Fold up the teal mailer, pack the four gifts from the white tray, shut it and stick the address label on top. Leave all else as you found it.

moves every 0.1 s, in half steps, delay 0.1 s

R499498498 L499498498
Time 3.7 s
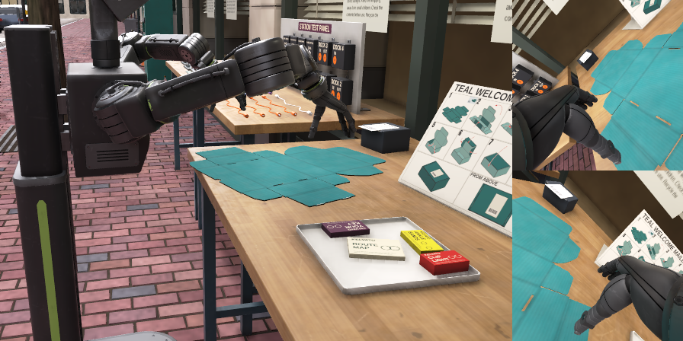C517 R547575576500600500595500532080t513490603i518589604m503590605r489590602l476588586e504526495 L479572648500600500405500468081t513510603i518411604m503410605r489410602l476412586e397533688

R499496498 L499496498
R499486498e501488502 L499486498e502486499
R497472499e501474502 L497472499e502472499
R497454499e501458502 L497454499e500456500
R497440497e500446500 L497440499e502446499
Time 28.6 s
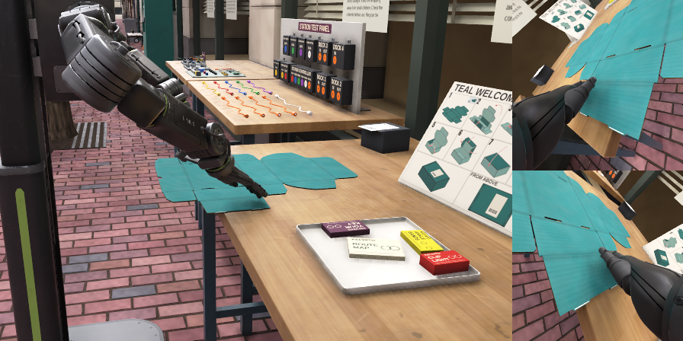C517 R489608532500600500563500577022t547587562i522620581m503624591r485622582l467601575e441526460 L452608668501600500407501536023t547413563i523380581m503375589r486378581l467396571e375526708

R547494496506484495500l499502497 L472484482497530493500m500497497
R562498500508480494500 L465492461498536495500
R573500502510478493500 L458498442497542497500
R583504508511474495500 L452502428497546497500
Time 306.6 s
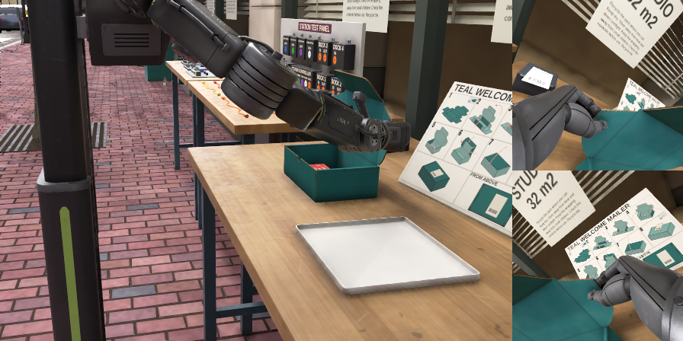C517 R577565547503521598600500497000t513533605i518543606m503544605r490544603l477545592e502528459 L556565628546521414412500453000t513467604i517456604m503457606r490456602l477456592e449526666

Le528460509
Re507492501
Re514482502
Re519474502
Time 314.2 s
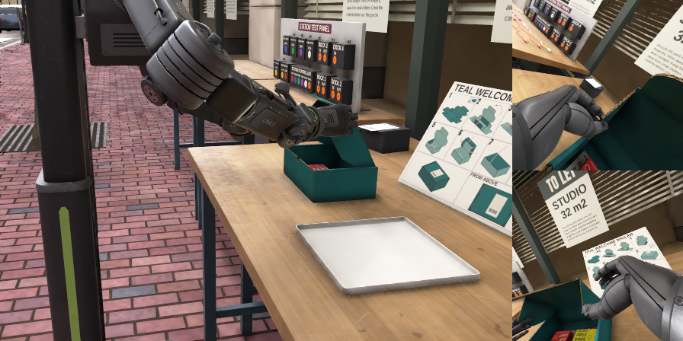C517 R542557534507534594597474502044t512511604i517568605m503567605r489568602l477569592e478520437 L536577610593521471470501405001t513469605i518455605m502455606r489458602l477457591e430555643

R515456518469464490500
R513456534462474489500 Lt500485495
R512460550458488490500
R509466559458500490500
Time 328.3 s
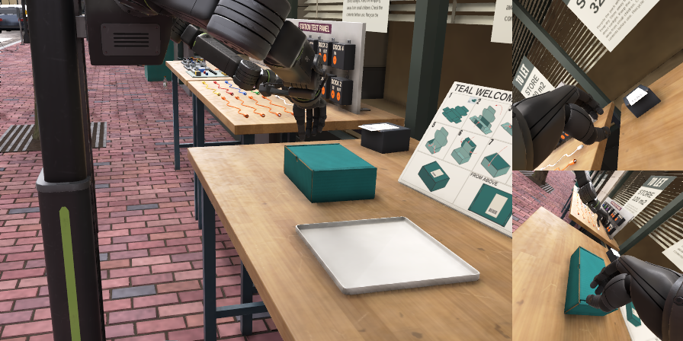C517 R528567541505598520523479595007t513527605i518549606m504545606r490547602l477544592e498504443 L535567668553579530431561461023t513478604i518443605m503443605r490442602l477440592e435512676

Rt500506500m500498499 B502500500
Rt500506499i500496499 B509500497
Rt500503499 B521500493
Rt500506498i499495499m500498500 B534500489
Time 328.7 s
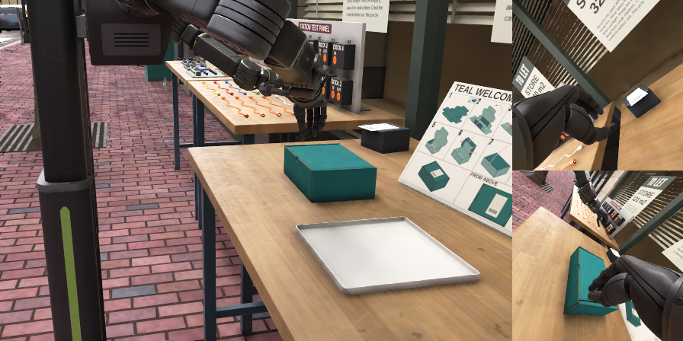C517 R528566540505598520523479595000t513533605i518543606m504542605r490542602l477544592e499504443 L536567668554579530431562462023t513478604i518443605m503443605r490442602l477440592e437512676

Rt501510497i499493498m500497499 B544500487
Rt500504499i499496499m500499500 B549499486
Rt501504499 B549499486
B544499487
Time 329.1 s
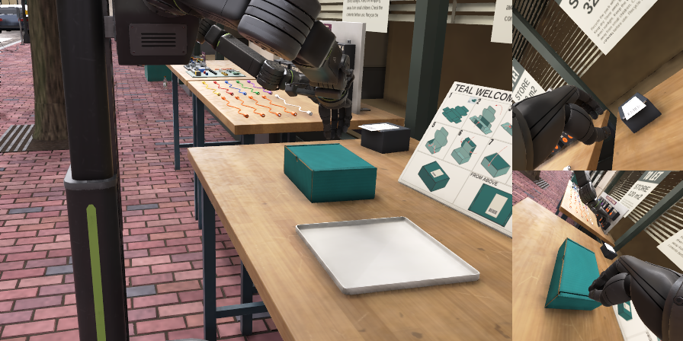C517 R544567541505598520526479594000t512535604i518542605m503541605r490542602l477544592e511504445 L557567668554579528430561464023t513478604i518443605m503443605r490442602l477440592e457512680

Ri500498499 B534500489
B521500493
hold
Rt501504499
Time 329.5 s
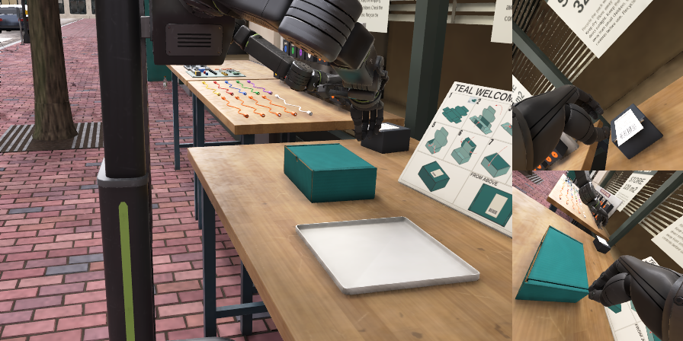C517 R559567540506598520529479593000t512534605i517541605m504541605r490542602l477544592e522504445 L575568667555579526428561466023t513478604i518443605m503443605r490442602l477440592e475512682

Ri500499500
hold
hold
Ri500499499
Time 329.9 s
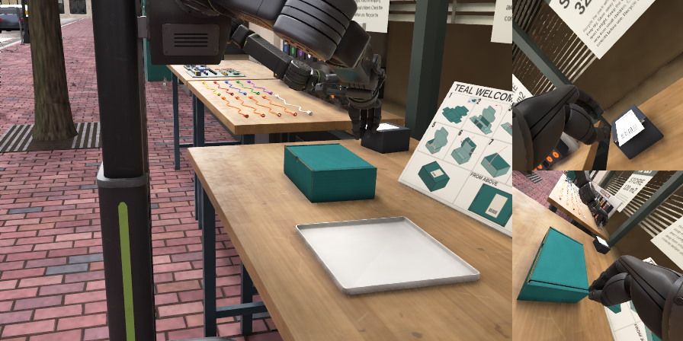C517 R558566540506598520529479593000t512534605i518542605m504541605r490542602l477544592e522504445 L574567667556579526429562466023t513478604i518443605m503443605r490442602l477440592e475512682

hold
hold
Rt500503499
hold
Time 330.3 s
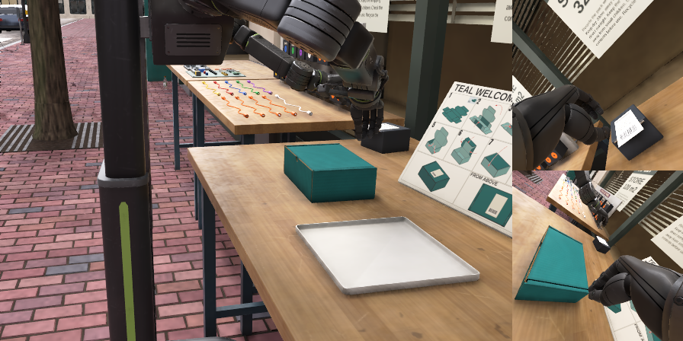C517 R559567540506598520529479593000t512534605i518541605m504541605r490542602l477544592e522504445 L575567667555579526429561466023t513478604i518443605m503443605r490442602l477440592e476512682

hold
Rt501504498
hold
hold
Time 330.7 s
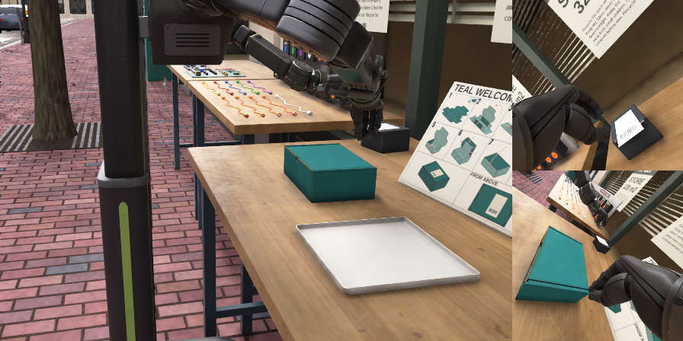C517 R559567540506598520529479593000t512533605i518541605m504541605r490542602l477544592e522504445 L575567667555579526429561466023t513478604i518443605m503443605r490442602l477440592e476512682

L498512501503500492500
L501528502508500483500
L503550503514500472500
L506566504518498463500
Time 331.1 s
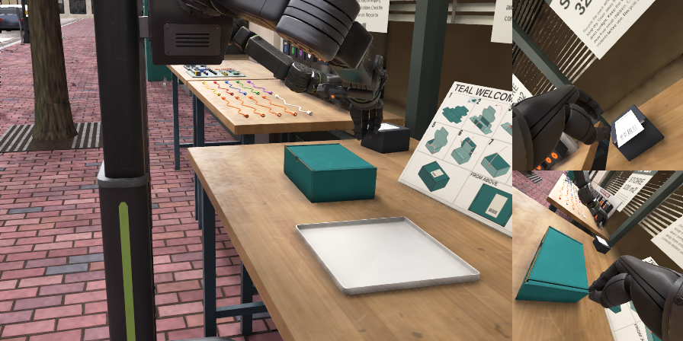C517 R558567540506598520529479593000t512533604i518541605m504541605r490542602l477544592e522504445 L575568667558577527431564467023t513478604i518443605m503443605r490442602l477440592e476513681

L506576504522500457500
L508580503523500454500
L511580504521500455500
L515576504520500458500t500498500i500503500m500503500r500502500l500503500e543600415
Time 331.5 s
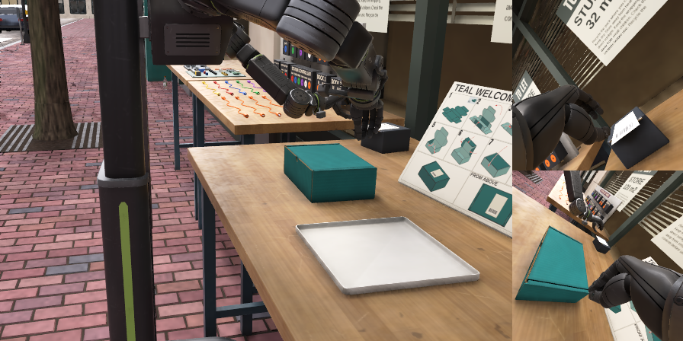C517 R559567540506598520529479593000t512533604i518541605m504541605r490542602l477544592e522504445 L577579669572560535446580474023t513478604i518443605m503443605r490442602l477440592e480525675

L524564509517500466500t500496500i500502500m500501500r500503500e540590414
L533548514513500475500t500499500m500502500r500502500e537574417
L540530519t500497499i500502499
Rt500504499i501501500 L544518524t500493498i500505499m500503499
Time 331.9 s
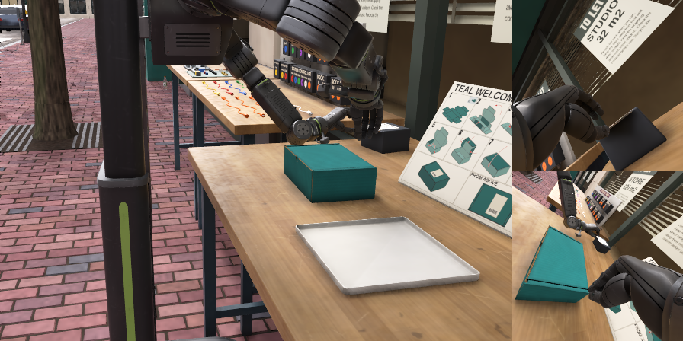C517 R559567540506598520529479593000t512533604i518540605m504541605r490542602l477544592e522504445 L581589670582541540463591482018t513476604i518445605m503444605r490445602l477443592e486539663

L544508524t500499500i500501500m500501500
L540504521t500496499i500502500m500501499
L526500514t500504501i500498500m500499500
Ri500501500 Li500498500
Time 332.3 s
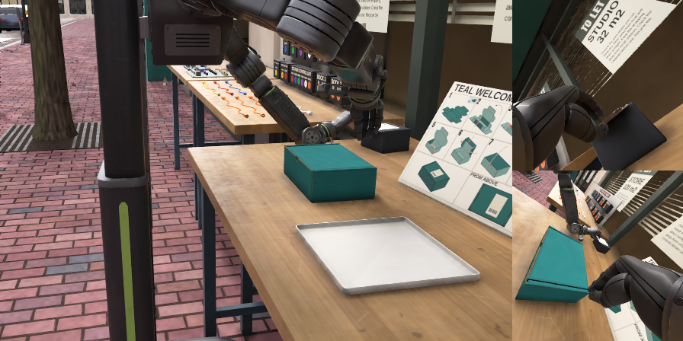C517 R559567540506598520529479593000t512533604i518540605m504541605r490542602l477544592e522504445 L588592673584538540466593484013t513472603i518448605m503446605r490445602l477443592e492543655

L503498503500500500500i500498501
Lt500500501i500501501m500502501r500502500l500504500
Lt500497500i500504500m500504500r500505500l500506500
Lt500496500i500506500m500505500l500506500
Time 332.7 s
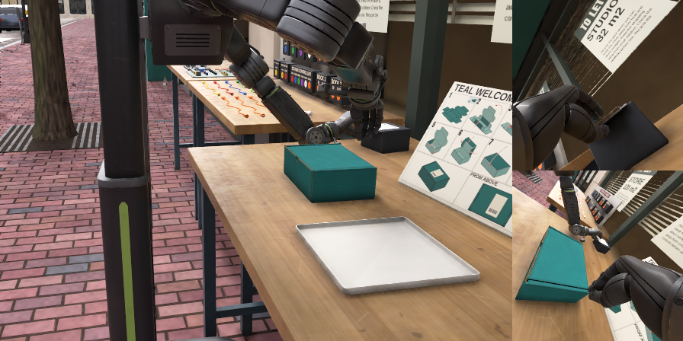C517 R559567540506598520529479593000t512533604i518540605m504541605r490542602l477544592e522504445 L590592674583538540466593484017t513475604i518446606m503446605r490445602l477444592e494543653

Lt500495500i500506500m500505500r500505500l500506500
Li500505500m500505500r500505500l500506500
Lt500496500i500506500m500505500r500505500l500506499
Lt500496500i500506500m500505500r500505500
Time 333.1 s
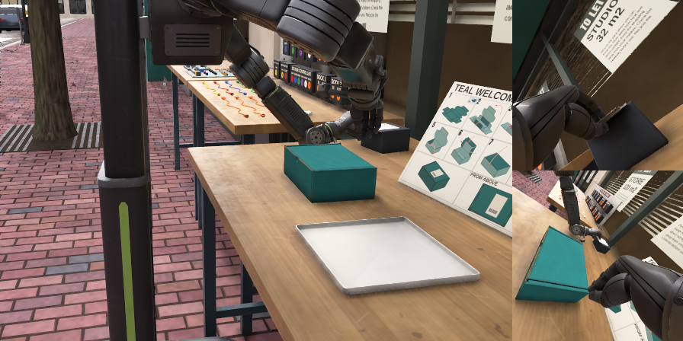C517 R559567540506598520529479593000t512533604i518540605m504541605r490542602l477544592e522504445 L590592674583538540466593484005t513470604i518453606m503452605r490451602l477452592e494543653

Lt500496500i500504500m500505500r500505500
Lt499496500i500501499m500501500l500501500
L495498498t500496499i499505499m500501499r500506500l500504500
L490494498t501491497i499507498m500503498r500501499
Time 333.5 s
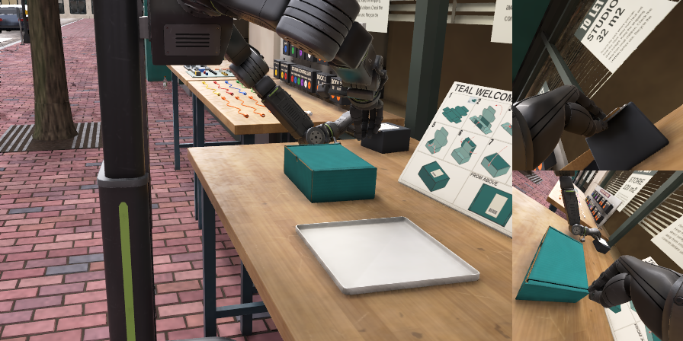C517 R558567540506598520529479593000t512533604i518540605m504541605r490542602l477544592e522504445 L590591674583538540466593484000t513468605i518455606m503455606r490457602l477456591e494543653

L487490495t502487494i499510496m500505497r500503499
L481486493r501504498
L475478489t501487495i499510496m501505498r501503498
L467468484r501504498
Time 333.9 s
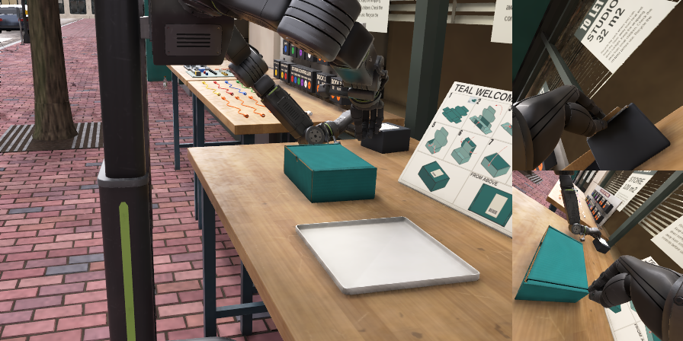C517 R559567540506598520529479593000t512533604i518540605m504541605r490542602l477544592e522504445 L590591674583538540466593484000t513466604i518457606m503456605r489457603l477460591e493542655

L461454482r500502499
L469444485
L472426486
L472406486
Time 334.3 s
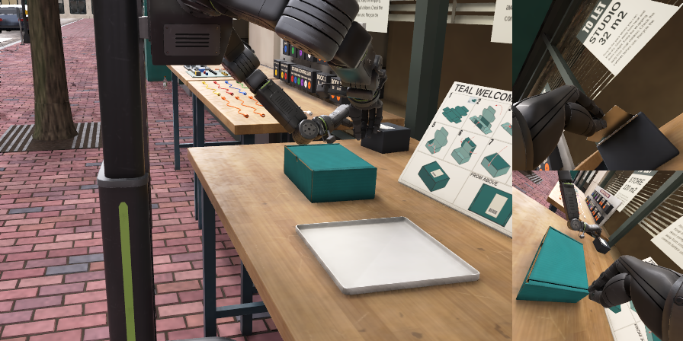C517 R558566540506598520529479593000t512533604i518540605m504541605r490542602l477544592e522504445 L584585672583538540466593483000t513466604i518457606m504457605r490460601l477460591e487539662

L469390485
L467386486
L472402486
L480424489
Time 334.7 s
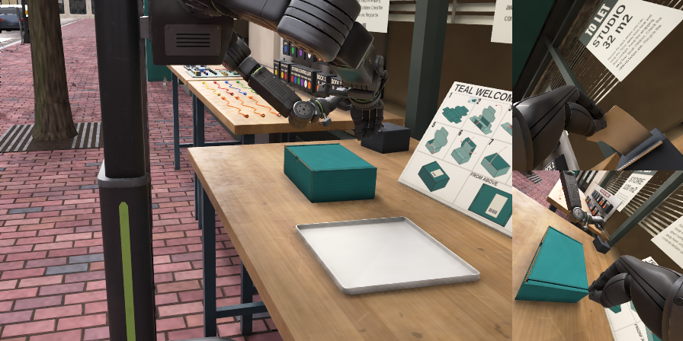C517 R559567540506598520529479593000t512533604i518540605m504541605r490542602l477544592e522504445 L580570670583539540465592483000t513466604i518457606m504457605r489460601l477460591e479531672

L489454494
L495476498
hold
hold
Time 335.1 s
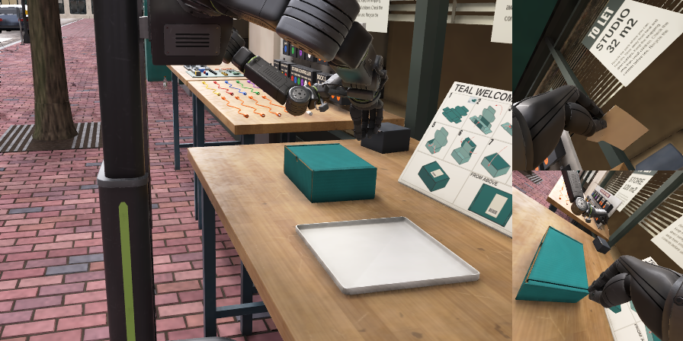C517 R559567540506598520529479593000t512533604i518540605m504541605r490542602l477544592e522504445 L578561669583538540466592483000t513466604i518457606m504457605r489460601l477460591e475527676

hold
hold
hold
hold
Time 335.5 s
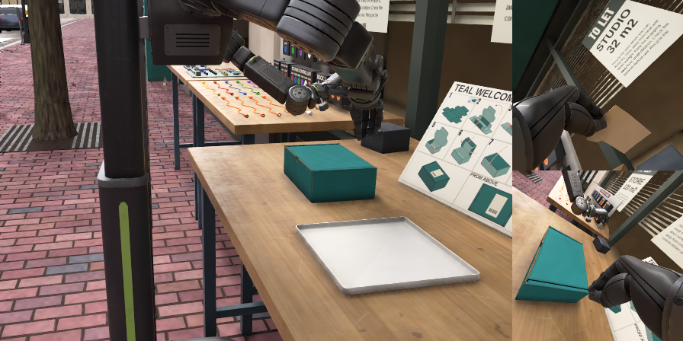C517 R559567540506598520529479593000t512533604i518540605m504541605r490542602l477544592e522504445 L578560669583538540466593484000t513466604i518457606m504457605r489460601l477460591e475526676

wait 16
Rt501504499
hold
hold
hold
hold
hold
hold
L493498485t502487495i499508497
L486500469500502500500e492514493
L475502441500504500500e481528487
L466504415500506500500e473542479
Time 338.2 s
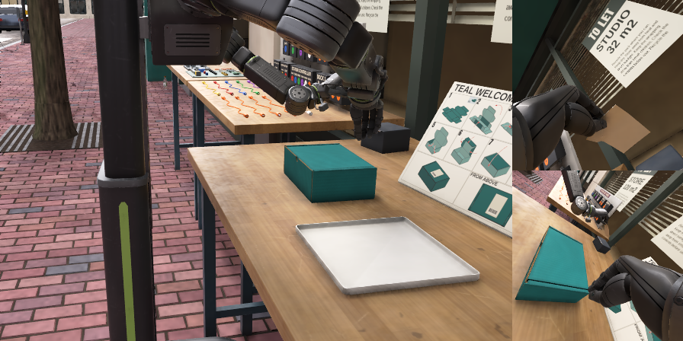C517 R559567540506598520529479593000t512533604i518540605m504541605r490542602l477544592e522504445 L577560667584538540466593484000t513465604i518457606m504457605r489460601l477460591e475527676

L456504388500508500500e466558469
L450504371501510497500e459570459
L448504361501510497500e454580446
L444504358501510497500e450584433
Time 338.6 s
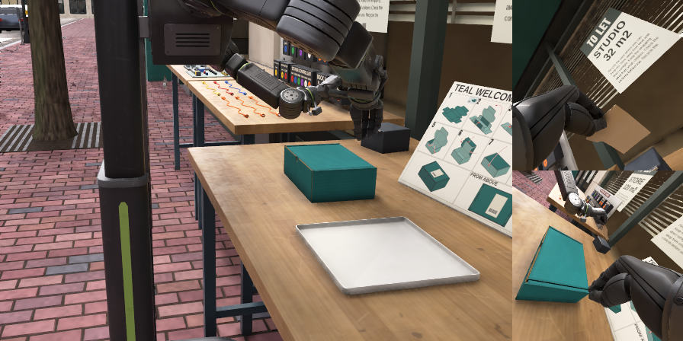C517 R558567540506598520529479593000t512533604i518540605m504541605r490542602l477544592e522504445 L572561652585538537465592485000t513465604i518457606m504457605r489460601l477460591e470534672

L444504357500510500500e444588420
L443504355500510500500e442586410
L444504357500510500500e453574411
Rt500503499 L444504357499510498500e466562415
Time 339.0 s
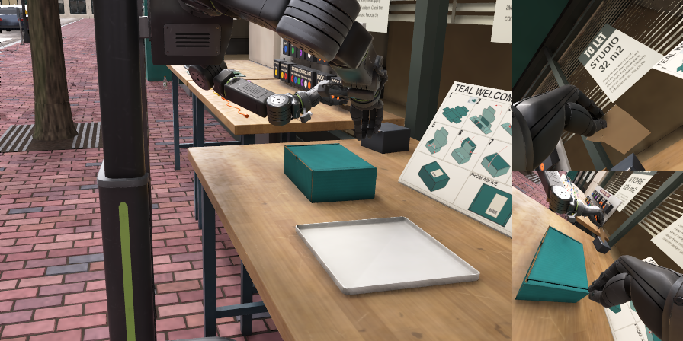C517 R559567540506598520529479593000t512533604i518540605m504541605r490542602l477544592e522504445 L563562629587538532464592487000t513465604i518457606m504457605r489460601l477460591e461548661

L444504357499510498500e465556408
L444506354499512498500e469552407
L444506354500512500500e474546409
L444504357500512500500e480538412
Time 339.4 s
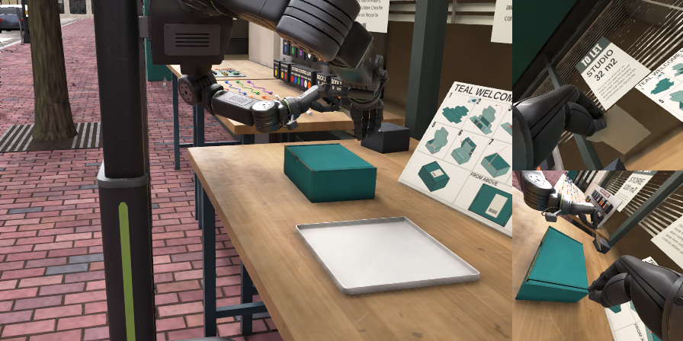C517 R559567540506598520529479593000t512533604i518540605m504541605r490542602l477544592e522504445 L555563607588538528464593489000t513465604i518457606m504457605r489460601l477460591e455557647

L448504366500510500500e474532409
L452504381499510498500e471526412
L463504405e478518429
Rt501504499 L470502430500506500500
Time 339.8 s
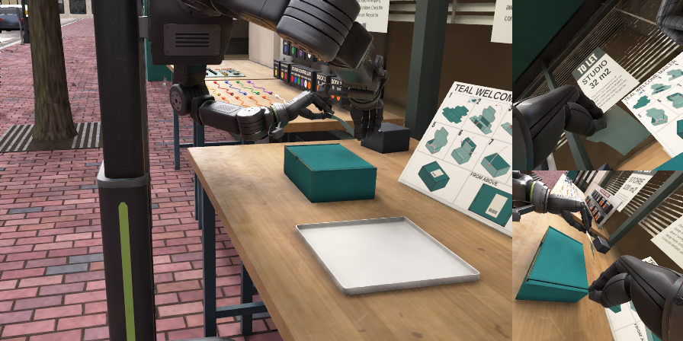C517 R559567540506598520529479593000t512533604i518540605m504541605r490542602l477544592e522504445 L546564585590538523463593491000t513465604i518457606m504457605r489460601l477460591e451563632

L484500459
hold
hold
hold
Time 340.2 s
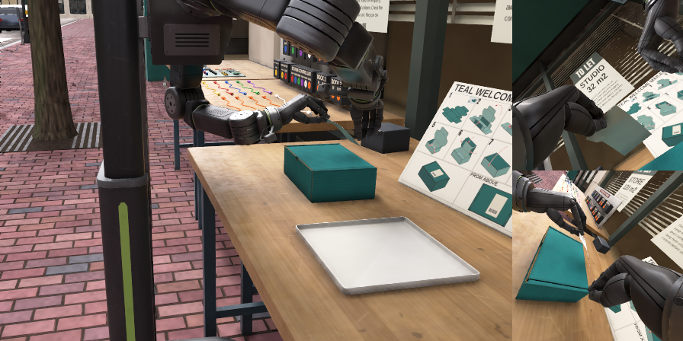C517 R559567540506598520529479593000t512533604i518540605m504541605r490542602l477544592e522504445 L543564576590538521463593492000t513465604i518457606m504457605r489460601l477460591e449564626

hold
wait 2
L497500503
L496500506
hold
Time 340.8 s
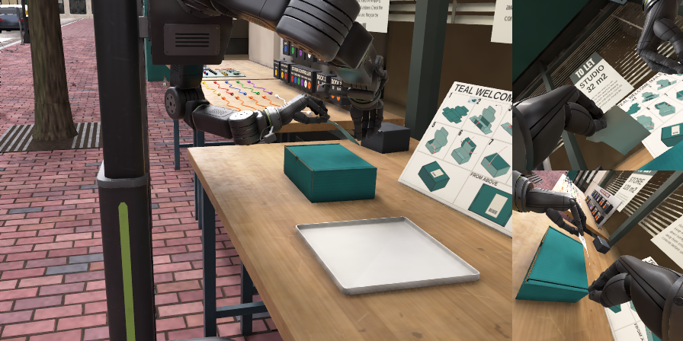C517 R559567540506598520529479593000t512533604i518540605m504541605r490542602l477544592e522504445 L543564576590538521463592492000t513465604i518457606m504457605r489460601l477460591e449564626

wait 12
Rt500503498
hold
hold
R499500512500498500500t501504499 L497510499499502498500
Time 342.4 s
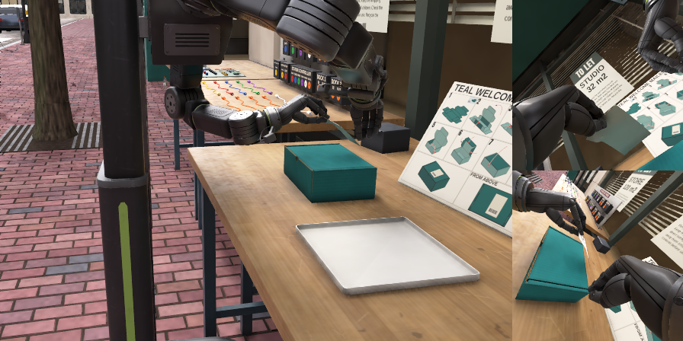C517 R559567540506598520529479593000t512533604i518540605m504541605r490542602l477544592e522504445 L543564576590538521463592492000t513465604i518457606m504457605r489460601l477460591e449564626

R499504527498496501500 L496524495
R503508549496490500500 L494542496500502500500
R504512573494486501500 L492554497499502503500
R507516598494480501500 L488558497498502510500
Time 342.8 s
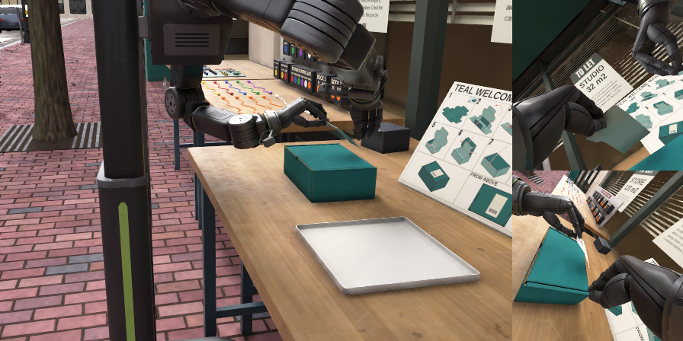C517 R559567543505598519527480594000t512533604i518540605m504541605r490542602l477544592e525505448 L543567576591537520463593492000t513465604i518457606m504457605r489460601l477460591e450564626

R508520615492478501500 L483556497497502517500
R505528623492478501500 L480550496495500527500
R500534621494480501500 L479546497493500532500
R491546610496486500500e552538604 L481540498491500537500e473498493
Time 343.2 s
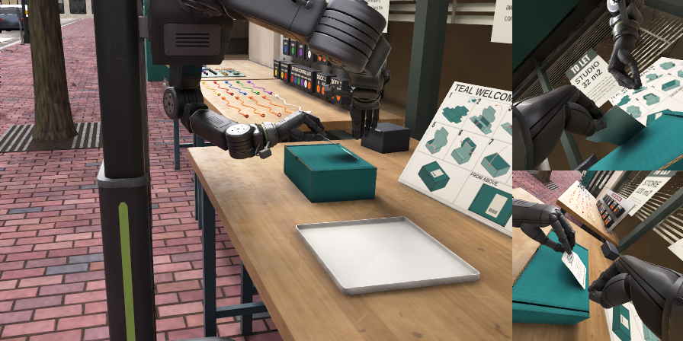C517 R560571559502599516517484597000t512533604i518540605m504541605r490542602l477544592e536510461 L541576575588544519457590491000t513465604i518457606m504457605r489460601l477460591e448564625

R481554594 L483536497491500539500e475498494
R479556573499496498500 L486528498491500539500
R479552556 L490522498493500534500
R485548535 L493514499
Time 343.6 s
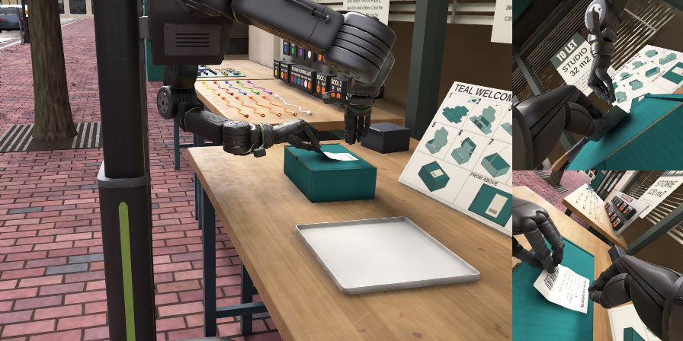C517 R559578574501599514511486598000t512533604i518540605m504541605r490542602l477544592e543517476 L538583574577562517440579487000t513466604i518457606m504457605r489460602l477460591e444564624

R489546520 L496508500497500512500
R495542509
R497536503 Lt501490496i499506498m500502499
R498524501 Lt500496499i500502500m500501500r500501500
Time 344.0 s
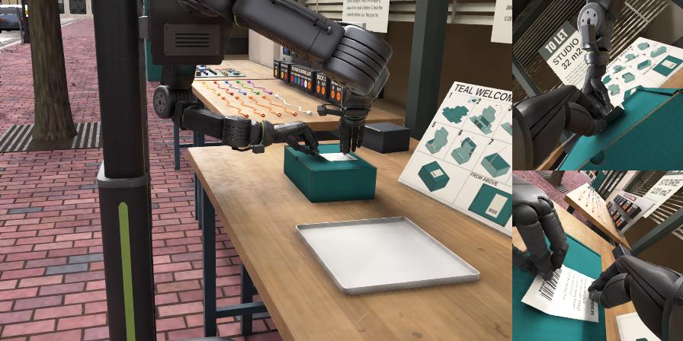C517 R557586579501599514510486598000t512533604i518541605m504541605r490542602l477544592e543522481 L537585574570569515432572485000t514466604i518457606m504457605r489459602l477460591e442564623

Rt500506498i500499499m500499499 Lt500501500i500499500m500499500r500499500l500499500
Rt501511496i499496498m500497498 L498498501t500501500i500498500l500498500
Rt502515494i499493497m500496498 Lt500501499i500494501m500498499r500497500l500497500
Lt500501499m500497500r500497500l500497500
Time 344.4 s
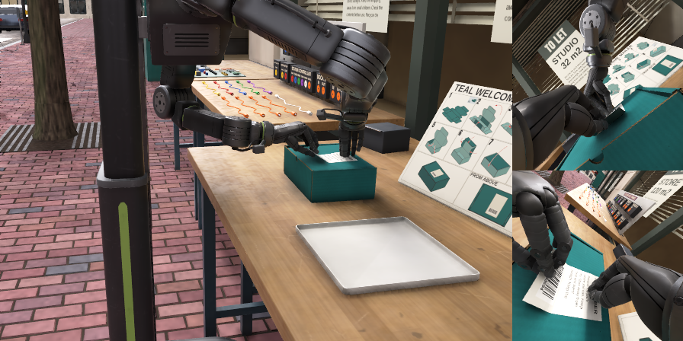C517 R557588579501599514510486598000t512535603i518540605m503541605r490542602l477544592e543523481 L537585574570570515432572485000t514468605i518458605m504457605r489458602l477459591e442564623

Lt500505500i500490500m500493501r500493500l499495500
Lt499508500i500488501m500491501r500490500l499491500
Lt498509500i500490500
Rt503514495 Lt498507499i500496499l501493500
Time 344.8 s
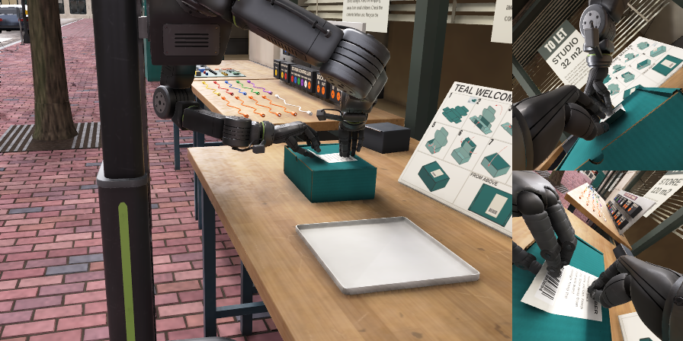C517 R557588579502599514510486598000t511536603i519539604m503540604r490542602l477544592e543523481 L537585574570570515432572485010t514473605i518450606m504450605r489452602l476453591e442564623

Ri498494497 Lr500498500l500495500
Lt498504500l500496500
L494498501t498503500i500499500m500498500r500498500l500496500
Rt503512496i499494498m501498499 L487496500t500498501
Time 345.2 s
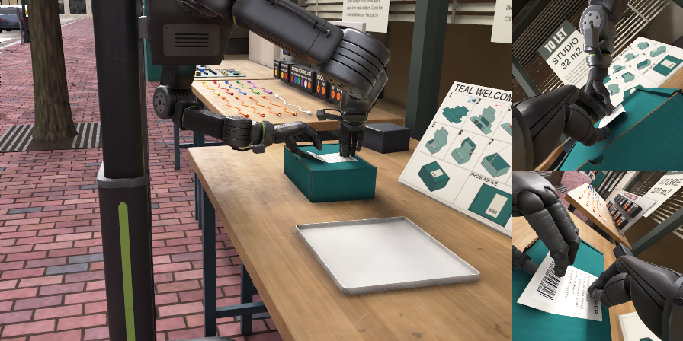C517 R557588579502599514510486598000t511537603i518539604m503540604r490542602l477544592e543523481 L537585574570570515432572485021t513479604i518446605m504447605r489446602l477445591e442564623

L477496497
Ri499495498 L462492493t501496500
Rt502510497m500498499 L450490492t500501500i500497500m500497500r500496500l500497500
R497496503t502508497i498494498 L448488502500502500500t500507500i500491500m500491500r500491500l500492500
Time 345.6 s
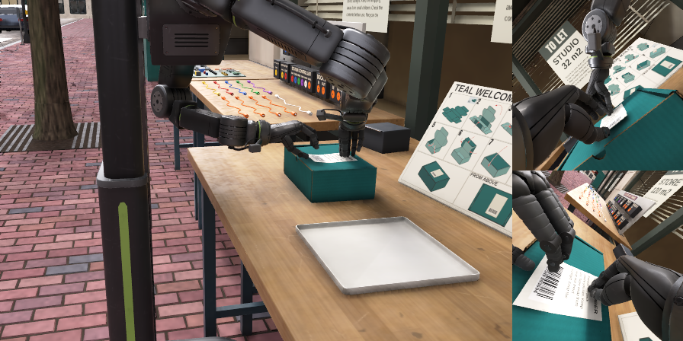C517 R557588579502599514510486598000t512538603i519541605m504540605r490542602l477544592e543523481 L534585573570570515432572485020t512478605i518445606m504445605r489445602l477443591e440563623

R492484501 L452486515t500513500i500486500m500486500r500486500l500486500
R462480493 L466482542501504497500t500517500i500483500m500484500r500484500l500484500
R432482487t503510496i499493497 L473478567500506496500t500518500i500483500m500483500r501484500l500484498
R433498484t503510496 L480472595500510496500t500519500i500485500m500482500r500482500l500486495e484456610
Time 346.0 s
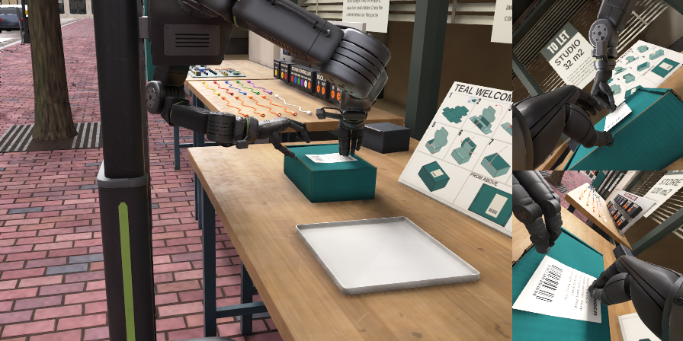C517 R556587579501599514510486598000t511538603i518541605m503541605r490542602l477544592e543523481 L527583575570570514432572486045t512489605i518431606m504431606r489431602l477428592e435561626

R454512490 L481468617500512496500t500516498i500487499m500484499r500484500l500491496e488440633
R480522496t503508497i499496498 L483464631502512495500i500491498l500494497e491422645
R494522501t503507498m500498499 L485464636501512493500l499495497e496406647
R498516501t503508497 L484464639501512493500m500499500
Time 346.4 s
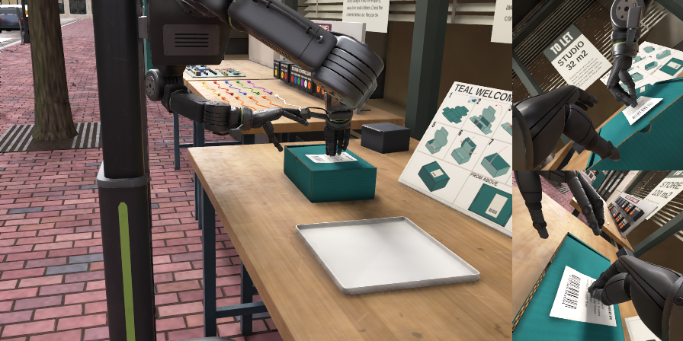C517 R548587577502599514510486598000t511537604i518540605m503541605r490542602l477544592e539526477 L524578591573568510433573490081t512509603i518413605m504412605r489411602l477415588e432553645

R497508499t503510496i499495498m500497498 L483464635501512493500i500497499
R497496499 L485466626502512495500
R492482497t504511495i499494497 L489470611502510495500
R461478491t504512495m501496498 L491476586
